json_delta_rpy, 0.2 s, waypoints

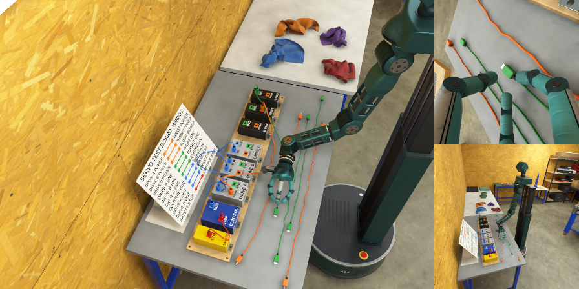R 413 289 51, 8 71 -70, -8 -70 -71, 32, tips 0 -24 153, 21 12 152, -21 12 152. Base. Camera 435 1197 1556, 15 -60 -78, -98 -18 -5

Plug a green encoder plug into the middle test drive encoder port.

{"arm": {"position": {"x": -1.1, "y": 1.1, "z": -2.5}, "rotation": {"roll": -0.2, "pitch": 0.0, "yaw": -0.1}, "thumb": {"thumb_x": 0.0, "thumb_y": 0.2, "thumb_z": -0.2}, "index": {"index_x": -0.1, "index_y": 0.1, "index_z": 0.0}, "middle": {"middle_x": -0.6, "middle_y": 0.3, "middle_z": -0.2}}}
